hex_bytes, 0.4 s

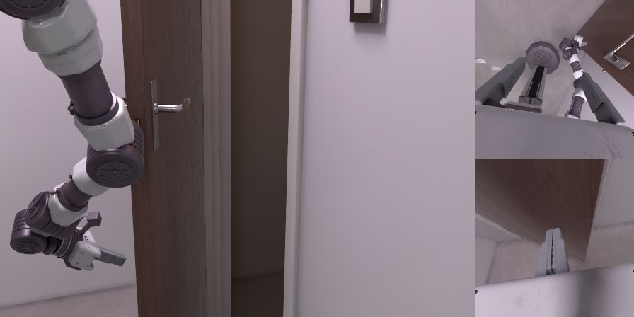R -255 555 1099, 73 52 44, 46 10 -88, 0. L -509 -48 997, 0 100 0, 94 0 35, 104. Camera 1223, 0 27 96, 100 0 0

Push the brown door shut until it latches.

8E490C8F1800800800FEE7FF8047FF800800800000
